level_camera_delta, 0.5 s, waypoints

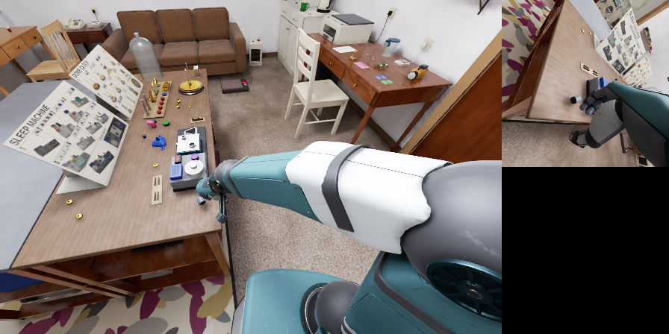R -111 548 331, 19 96 20, -91 10 41, 44, tips 15 17 124, 24 76 125, 6 76 125. Base. Head 7 50. Camera 653, 0 76 65, 100 0 0

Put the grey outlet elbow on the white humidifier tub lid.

R497515514496438456501t500500500i500500500m500500500 B500500500 E501500
